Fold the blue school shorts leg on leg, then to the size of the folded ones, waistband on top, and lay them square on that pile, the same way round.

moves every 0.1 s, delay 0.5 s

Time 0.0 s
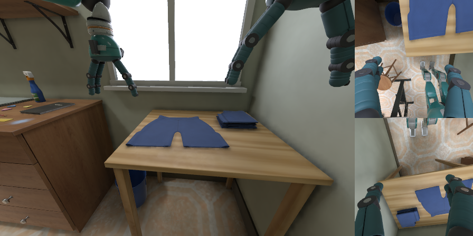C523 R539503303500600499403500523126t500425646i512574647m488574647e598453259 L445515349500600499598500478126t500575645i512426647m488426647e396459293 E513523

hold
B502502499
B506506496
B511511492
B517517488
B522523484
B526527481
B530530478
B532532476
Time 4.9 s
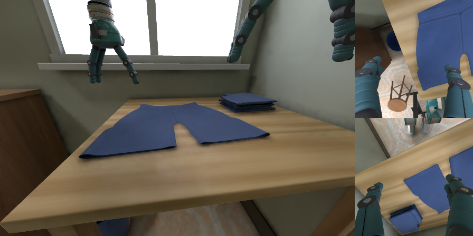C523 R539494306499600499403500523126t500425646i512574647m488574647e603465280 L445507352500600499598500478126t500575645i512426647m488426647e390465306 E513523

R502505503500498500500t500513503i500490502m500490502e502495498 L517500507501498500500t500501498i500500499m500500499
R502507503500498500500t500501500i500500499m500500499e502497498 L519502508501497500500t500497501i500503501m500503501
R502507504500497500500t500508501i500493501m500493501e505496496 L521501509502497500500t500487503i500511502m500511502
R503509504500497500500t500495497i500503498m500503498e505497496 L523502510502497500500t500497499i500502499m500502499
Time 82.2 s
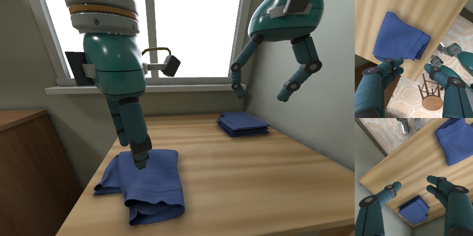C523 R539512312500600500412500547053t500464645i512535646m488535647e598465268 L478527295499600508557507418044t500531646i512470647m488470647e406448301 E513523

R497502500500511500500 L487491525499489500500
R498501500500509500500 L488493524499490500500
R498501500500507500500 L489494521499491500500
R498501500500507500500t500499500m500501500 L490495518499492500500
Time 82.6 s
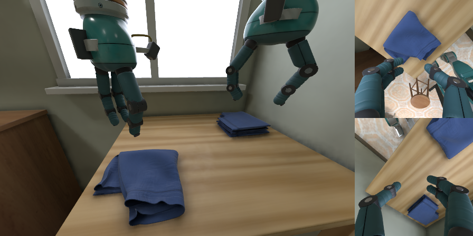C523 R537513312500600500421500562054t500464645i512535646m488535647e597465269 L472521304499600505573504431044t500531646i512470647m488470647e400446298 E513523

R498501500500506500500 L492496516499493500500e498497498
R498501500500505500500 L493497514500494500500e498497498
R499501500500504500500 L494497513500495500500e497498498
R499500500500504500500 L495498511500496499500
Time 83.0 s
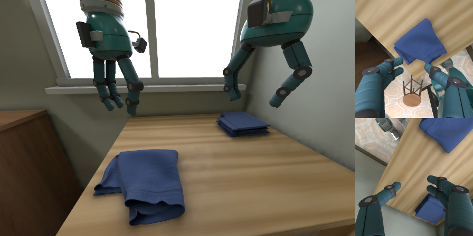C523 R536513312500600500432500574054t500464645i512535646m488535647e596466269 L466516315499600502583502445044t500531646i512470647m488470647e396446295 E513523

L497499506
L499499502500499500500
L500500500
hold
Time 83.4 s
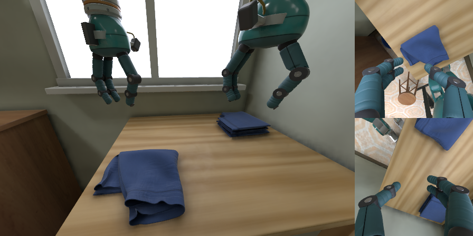C523 R535514312500600500439500580055t500463645i512535646m488536647e595466270 L462514322499600501589501454044t500531646i512470647m488470647e394445294 E513523

hold
hold
B501499503
B503497513
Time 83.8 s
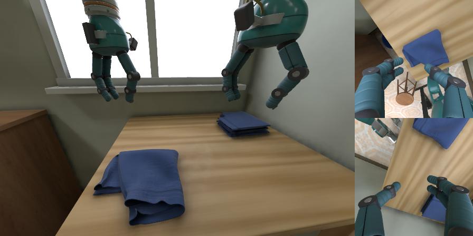C523 R535514312500600500442500582055t500463645i512535646m488536647e595466270 L461514325500600500591500458044t500531646i512470647m488470647e394445294 E513523

B506495528
B509492542
B512489554
B514488563
B515487570
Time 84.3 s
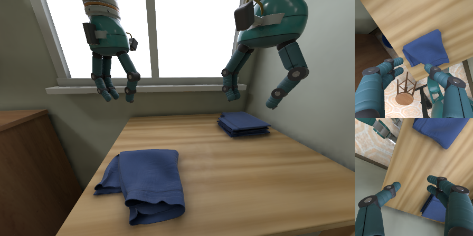C523 R535514312500600500442500582055t500463645i512535646m488536647e595466270 L461514325500600500591500458044t500531646i512470647m488470647e394445295 E513523

B516486573
B516486574
B515487570
B514488564
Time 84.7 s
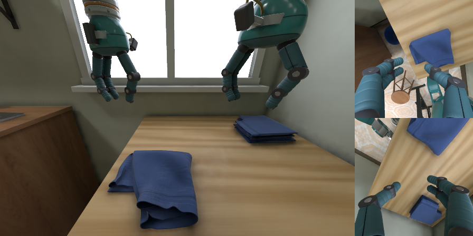C523 R535514312500600500442500582055t500463645i512535646m488536647e596466267 L461514325500600500591500458044t500531646i512470647m488470647e395445296 E513523

B512489555
B510491545
R500500500 B507494531
B503497516
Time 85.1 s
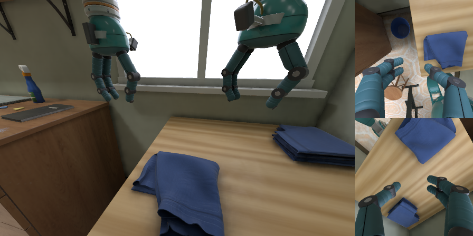C523 R535514312500600500442500582055t500463645i512535646m488536647e596466267 L461514325500600500591500458044t500531646i512470647m488470647e395445296 E513523

hold
hold
hold
hold
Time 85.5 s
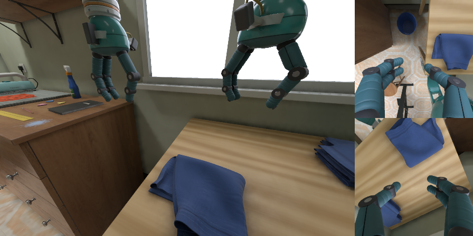C523 R535514312500600500442500582055t500463645i512535646m488536647e595466268 L461514325500600500591500458044t500531646i512470647m488470647e394445295 E513523

hold
E492501
E468506
E436512
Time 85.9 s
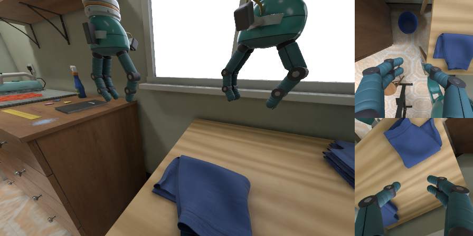C523 R535514312500600500442500582055t500463645i512535646m488536647e595466270 L461514325500600500591500458044t500531646i512470647m488470647e394445294 E513523

E404517
E385520
E383521
E400518
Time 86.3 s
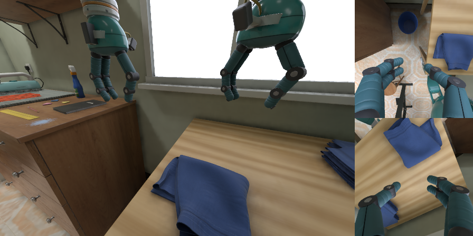C523 R533514313500600500441500581055t500463645i512535646m488536647e594466272 L459514325500600500591500460044t500531646i512470647m488470647e393445292 E512523

E433512
hold
hold
hold
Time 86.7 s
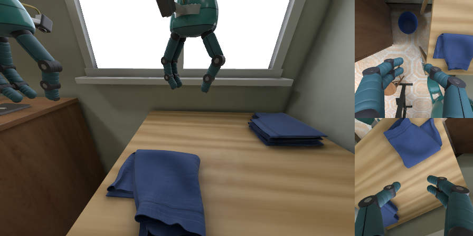C527 R498512320500600500414500551055t500463645i512535646m488536647e570464307 L425512303500600500600500498044t500531646i512470647m488470647e377444247 E489527

hold
hold
hold
R499503499500502500500
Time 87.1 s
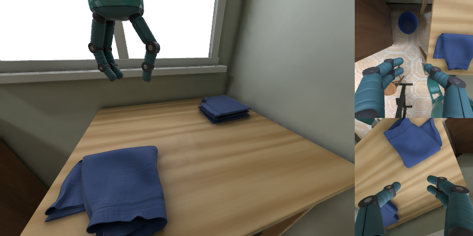C530 R472511317500600500403500525055t500463645i512535646m488536647e545463325 L407511279500600500596500527044t500531646i512470647m488470647e377443212 E473530

R497506498500504500500
R497508498499505499500
R496509498499506499500
R496510498499507499500
R496512498499508499500t500501500m500499500
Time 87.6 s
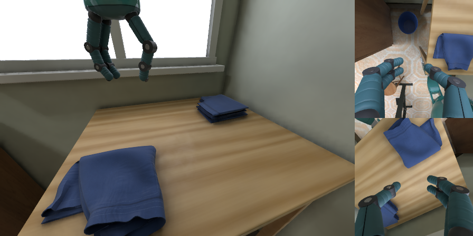C530 R472511317500600500403500524055t500463645i512535646m488536647e545463325 L407511279500600500596500528044t500531646i512470647m488470647e377443211 E472530

R495513497499509500500
R494515496499510500500
R494517496499512499500i500499500
R493518497498513498500i500500501
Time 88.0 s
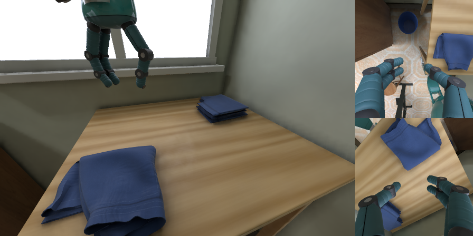C530 R470515316501600499405502532055t500463645i512535646m488536647e543465325 L407511279500600500596500528044t500531646i512470647m488470647e377443211 E472530

R493519497498514499500t500504500i500497500m500497500
R493521496498515499500t500502500i500498500m500498500
R493522495498516499500t500505499i500496499m500496499
R492522496498517498500t500501500i500499500m500499500
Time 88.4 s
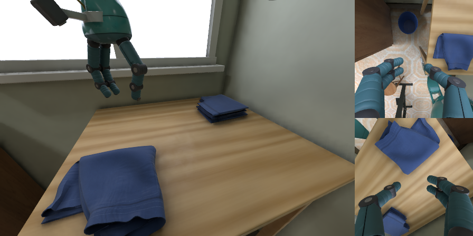C530 R468521315502600497411503545054t500464645i512535646m488535647e541468324 L407511279500600500596500528044t500531646i512470647m488470647e377443211 E472530

R493522496498518498500t500499500
R494521496498518499500t500499500
R494520497498518499500
R495520498498517498500
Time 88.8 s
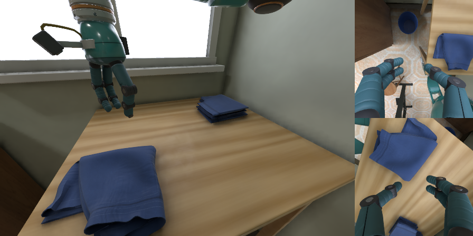C530 R465530313504600494423507563050t500466645i512533646m488533647e537473323 L407511279500600500596500528044t500531646i512470647m488470647e377443211 E472530

R495519498498514498500i500499500m500499500
R496517498498512499500
R497515498498508499500e497506498
R498514499499506499500
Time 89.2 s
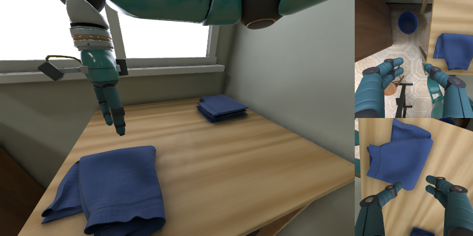C530 R462540311504599489446512583049t500467645i512533646m488533647e533481321 L407511279500600500596500528044t500531646i512470647m488470647e377443211 E472530

R497512499499505499500
R498510499499504499500
R499509499499503499500
R499507500499503500500
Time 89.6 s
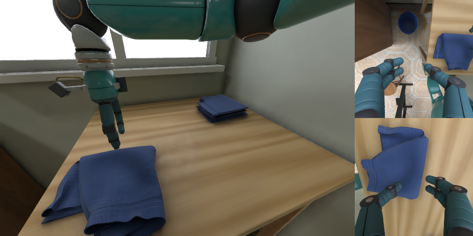C530 R460547310505599486461515591048t500467645i512532646m488532647e532485320 L407511279500600500596500528044t500531646i512470647m488470647e377443211 E472530

R499506500499503500500
R499505500
R499505500500502499500
R499504500500502499500
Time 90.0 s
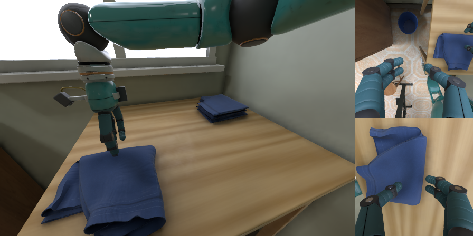C530 R459552309505599484468517593048t500467645i512532646m488532647e530487319 L407511279500600500596500528044t500531646i512470647m488470647e377442211 E472530

hold
hold
hold
R500501500
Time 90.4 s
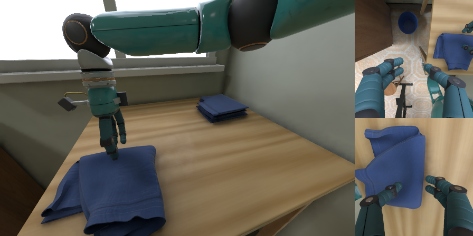C530 R459555309505598482471518594048t500467645i512532646m488532647e530489318 L407511279500600500596500528044t500531646i512470647m488470647e377442211 E472530

R500503500
R500505500
R500506500
R500507500
R500508500
R500508500
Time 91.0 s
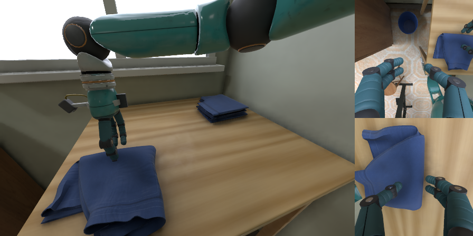C530 R459556309506598482473519594048t500467645i512532646m488532647e529489318 L407511279500600500596500528044t500531646i512470647m488470647e377442211 E472530

R500507500
R500505500
R500503500
R500502500
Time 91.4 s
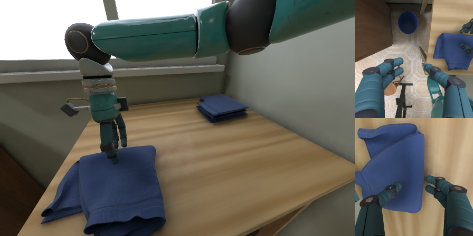C530 R459558309506598482473519594048t500467645i512532646m488532647e529491317 L407511279500600500596500528044t500531646i512470647m488470647e377443211 E472530

hold
hold
R500501498499500500500t500502500i500498500m500498500
R501501497t500510499i500492499m500492499
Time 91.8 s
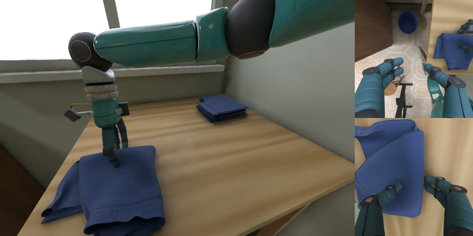C530 R459561309506598482473519594048t500467645i512532646m488532647e529492317 L407511279500600500596500528044t500531646i512470647m488470647e377443211 E472530

R501501497498500500500t500521494i500484496m500484496
R501501497t500524492i500481495m500480495
R501500498498500499500t500529487i500476492m500475492
R501500498498500499500t500517494i500484496m500484496
R500500498498500500500t500507499i500491499m500492499
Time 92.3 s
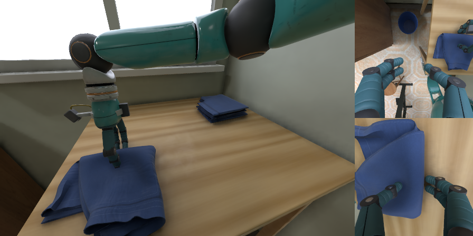C530 R459561309506598482473519594046t500468645i512531646m488531646e529492317 L407511279500600500596500528044t500531646i512470647m488470647e377443211 E472530

R500501498498500500500t500503501i500494500m500495500
R500501498497500499500t500500502i500498500m500498500
R501501497t500494504i500502502m500503502
R501501496498500499500t500490504i500506502m500507502
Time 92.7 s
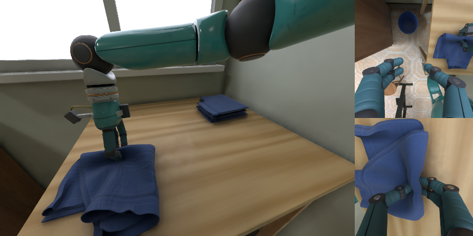C530 R459562308506598479473522594004t500491638i512513642m488512642e529493316 L407511279500600500596500528044t500531646i512470647m488470647e377442211 E472530

R501501497498500499500t500492503i500504502m500505502
R501502497498500499500t500494503i500503502
R501502496498500500500t500500502i500498501m500498501
R502503495497500499500t500510497i500492498m500492498
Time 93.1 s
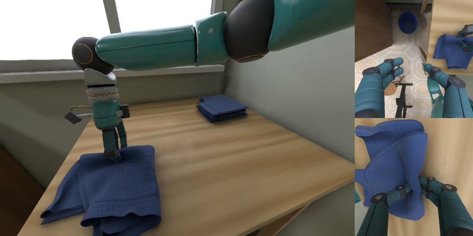C530 R459562307507597476473525593008t500488642i512514645m488513644e529494316 L407511279500600500596500528044t500531646i512470647m488470647e377442211 E472530

R502504496497500499500t500524489i500482493m500482493
R501503497t500533481i500475488m500475488
R501501497i500478489
R501501498t500525484
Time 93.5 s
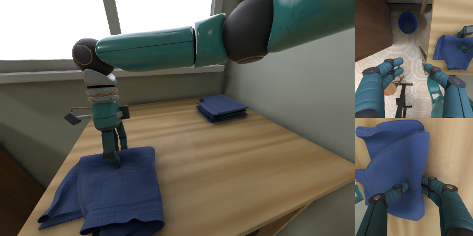C530 R460562306508596473473528592019t500481645i512517646m488517646e528494316 L407511279500600500596500528044t500531646i512470647m488470647e377443211 E472530

Ri500479490m500478490
hold
hold
hold
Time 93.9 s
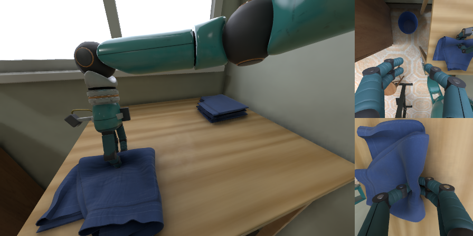C530 R460562304509595470474531591002t500491642i512510644m488511644e529495315 L407511279500600500596500528044t500531646i512470647m488470647e377443211 E472530

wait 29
R500498499501500500500
R500495498
R501493498502500501500
R501491499502500501500t500525484
R500488499503500501500
R500486498503500501500
R501484498503500501500e502488505
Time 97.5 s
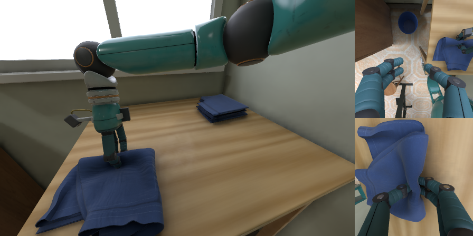C530 R460562303509595471474530592002t500491642i512510644m488510644e529494316 L407511279500600500596500528044t500531646i512470647m488470647e377442211 E472530

R501481498504500501500
R500477498504500501500
R500474499505500501500
R501471500505500501500
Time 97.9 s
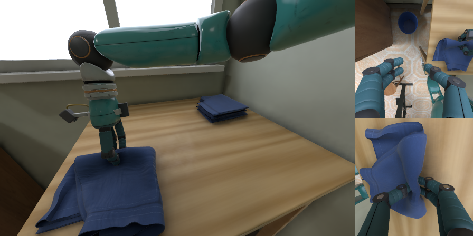C530 R460558303507596474473527592002t500491642i512510644m488510644e530493317 L407511279500600500596500528044t500531646i512470647m488470647e377442211 E472530

R501469499506501501500
R501465501506502502500
R501462502506502502500
R502462504507503501500
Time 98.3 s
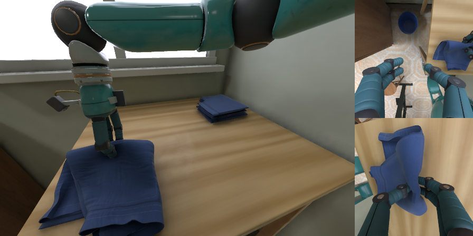C530 R461550302506598480473521594002t500491642i512510644m488510644e531488319 L407511279500600500596500528044t500531646i512470647m488470647e377443211 E472530

R503464506507503501500
R503469506505503501500
R504475507504504501500e505482503
R506481509502506501500e507485503
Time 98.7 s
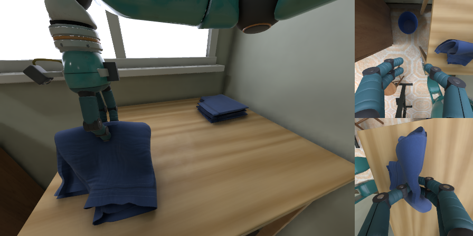C530 R461534303503599490474511596002t500491642i512510644m488510645e533478322 L407511279500600500596500528044t500531646i512470647m488470647e377442211 E472530

R509484510501507500500
R510487510500507500500
R510490510500506500500
R509493510500505500500
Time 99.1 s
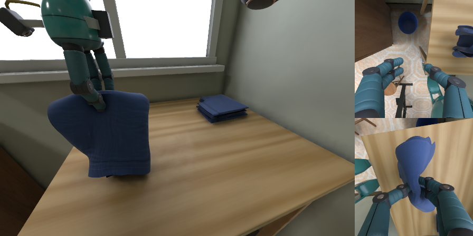C530 R462521305501600498478502598002t500491642i512510644m488510645e533471323 L407511279500600500596500528044t500531646i512470647m488470647e377443211 E472530

R508494509500504500500
R508496507500503500500
R507497506500503500500
R504498504
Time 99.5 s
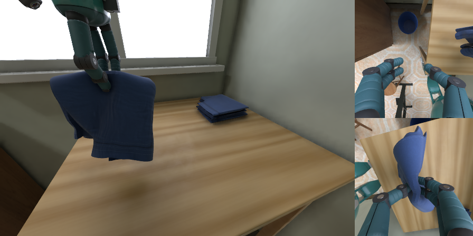C530 R465514309500600500487500599002t500491642i512510644m488510645e537466324 L407511279500600500596500528044t500531646i512470647m488470647e377442211 E472530

hold
hold
hold
hold
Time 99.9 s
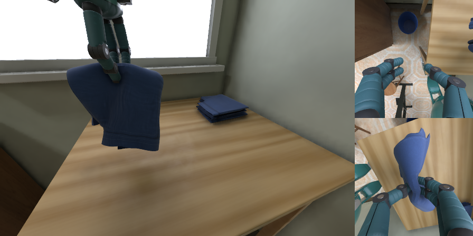C530 R469511313500600500494500600002t500491642i512510644m488510645e541465325 L407511279500600500596500528044t500531646i512470647m488470647e377442211 E472530

hold
hold
hold
hold
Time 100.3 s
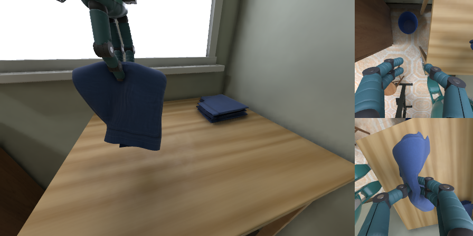C530 R470511314500600500495500600002t500491642i512510644m488510645e543465325 L407511279500600500596500528044t500531646i512470647m488470647e377442211 E472530

hold
hold
hold
hold
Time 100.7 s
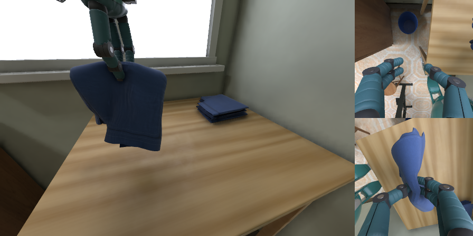C530 R470511314500600500495500600002t500491642i512510644m488510645e542465325 L407511279500600500596500528044t500531646i512470647m488470647e377442211 E472530

hold
hold
hold
hold
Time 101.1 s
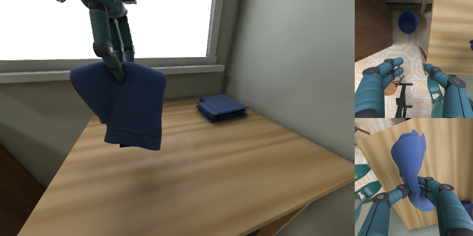C530 R470511314500600500495500600002t500491642i512510644m488510645e542465325 L407511279500600500596500528044t500531646i512470647m488470647e377442211 E472530

hold
hold
hold
hold
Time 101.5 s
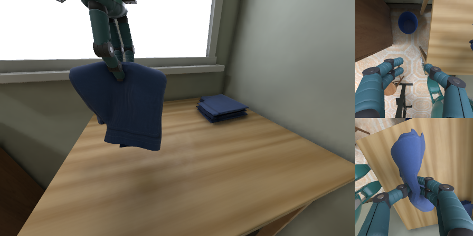C530 R470511314500600500495500600002t500491642i512510644m488510645e542465325 L407511279500600500596500528044t500531646i512470647m488470647e377442211 E472530

hold
hold
hold
hold
hold
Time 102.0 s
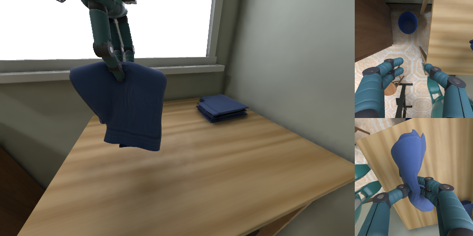C530 R470511314500600500495500600002t500491642i512510644m488510645e542465325 L407511279500600500596500528044t500531646i512470647m488470647e377442211 E472530

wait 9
R500500501500501500500
R504500511500507500500
R507500521500512500500
R509500526499514500500
R510501526500515500500
R510502525500515500500
R510502524500515500500
R510502523500515500500i500479489
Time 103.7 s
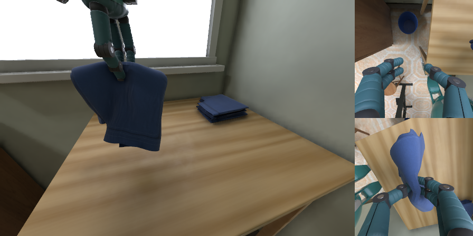C530 R470511316500600500499500600002t500491642i512510644m488510645e543465325 L407511279500600500596500528044t500531646i512470647m488470647e377442211 E472530

R511503522501515500500
R511503522501515500500
R512503522500515500500
R512503521500515501500
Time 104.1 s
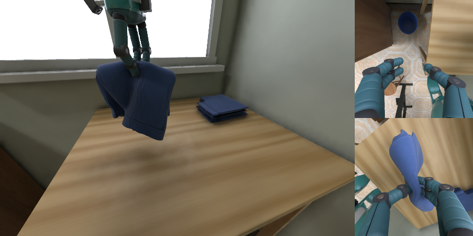C530 R475511327500600500521500598002t500491642i512510645m488510645e548465326 L407511279500600500596500528044t500531646i512470647m488470647e377442211 E472530

R512504520500515501500
R512505520500515500500
R513506520500515500500
R513507520500515500500
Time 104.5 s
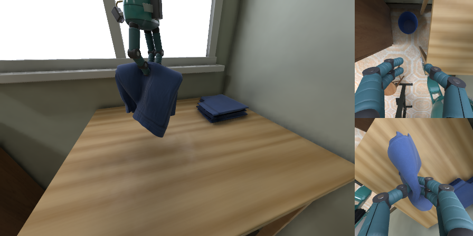C530 R479513337500600500543499590002t500491642i512510644m488510645e552465326 L407511279500600500596500528044t500531646i512470647m488470647e377442211 E472530

R513508520500515500500e507500500
R514508519500515500500e507499499
R514508518501515500500
R514508516501515500500
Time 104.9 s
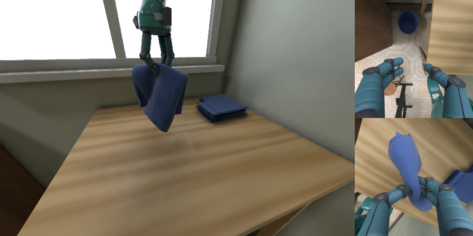C530 R485515346500600500562500578002t500491642i512510645m488510645e556466326 L407511279500600500596500528044t500531646i512470647m488470647e377443211 E472530

R515511515500515500500t500525485
R516509515500513501500
R517508514500510501500
R517509511500506501500i500478489
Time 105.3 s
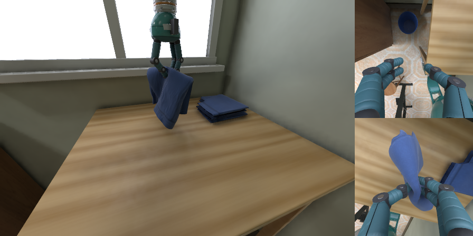C530 R491519354500600500578500562002t500491642i512510645m488510645e559467326 L407511279500600500596500528044t500531646i512470647m488470647e377443211 E472530

R518511511500503501500m500478489
R519511511500502501500
R519511510499502501500
R519511510
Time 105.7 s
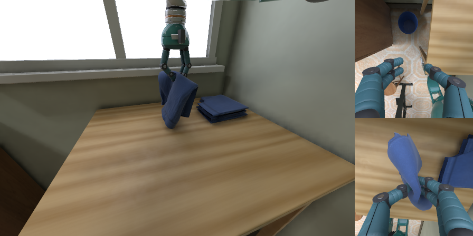C530 R497523361500600500590500544001t500492642i512510645m488510645e563469325 L407512279500600500596500528044t500531646i512470647m488470647e377443211 E472530

R519511510500501501500
R520510509500502501500
R520508509
R519507508500501501500
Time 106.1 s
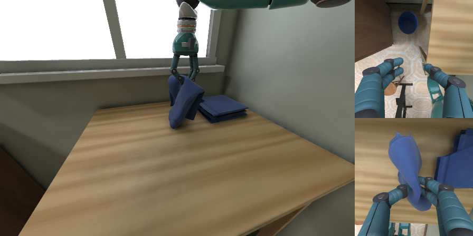C530 R506528367498600500593502537001t500492642i512510645m488510645e569472325 L407512279500600500596500528044t500531646i512470647m488470647e377443211 E472530

R519506508
R519505508499500501500e509498498
R519505508e509498498
R519504508500500501500e509499498
